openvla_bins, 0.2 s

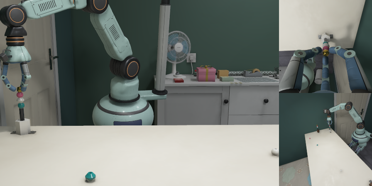R -437 -21 1038, 1 98 20, -84 -10 54, 24, tips 0 -20 146, 17 10 146, -17 10 147. Base. Camera 349, -1 -98 -19

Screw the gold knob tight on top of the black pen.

128 128 128 127 44 111 43 128 128 128 128 128 128 128 128 128 128 128 128
